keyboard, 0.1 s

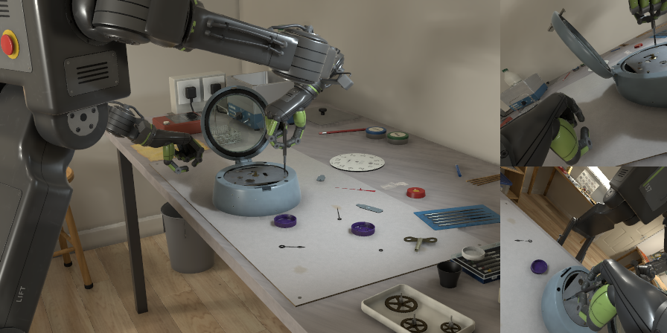R 55 428 1336, -12 99 0, -86 -10 -49, 0, tips 18 36 106, 19 53 108, 7 45 62, -10 43 56, -22 42 51. L -172 529 1507, 37 93 -1, -79 31 -53, 3, tips 17 -34 107, 18 -60 107, 6 -43 74, -10 -40 66, -21 -39 59. Base. Camera 554, -1 33 94, 100 4 0

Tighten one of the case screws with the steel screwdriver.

R> f2 s1
